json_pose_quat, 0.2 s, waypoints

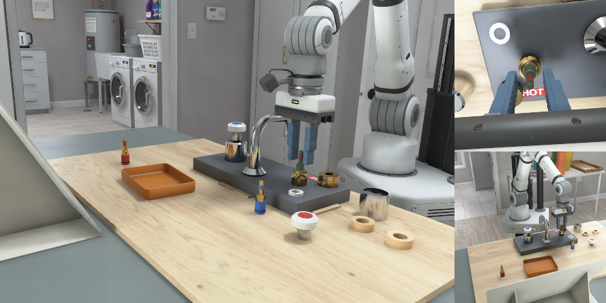R 450 299 900, -1 0 -100, 42 -91 0, 30. Camera 765 1055 1117, -21 -94 -26, -98 21 3
{"arm": {"position": [0.450, 0.299, 0.900], "rotation": [0.000, 0.976, 0.216, -0.004], "gripper": 0.030}}

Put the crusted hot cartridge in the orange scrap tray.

{"arm": {"gripper": 0.000}}
